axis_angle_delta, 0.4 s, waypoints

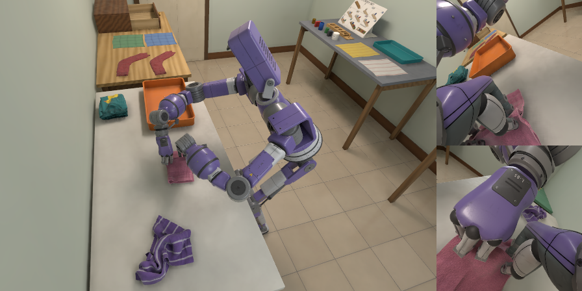R 561 -6 62, 0 0 -100, 0 100 0, 4, tips 15 32 125, 21 52 126, 1 50 125, -13 47 122. L 476 -14 62, -1 0 -100, 0 100 0, 4, tips 16 -30 125, 21 -48 125, 7 -50 126, -13 -48 122. Base. Camera 619 855 1034, -23 -66 -71, -96 28 5

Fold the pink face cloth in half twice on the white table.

right position: -0.3 -0.5 4.0; rotation: -0.95 -0.30 0.08 0.5; gripper: 0.0; thumb: 0.4 3.9 -1.8; index: -0.3 -2.4 -1.2; middle: 0.3 -1.1 -0.6
left position: -0.5 -0.6 3.9; rotation: 0.15 0.99 0.09 0.2; gripper: 0.0; thumb: 0.3 -3.8 -1.7; index: -0.3 2.1 -1.1; middle: -0.2 1.2 -0.7; ring: 0.0 0.1 -0.1
base: 0.0 0.0 0.0
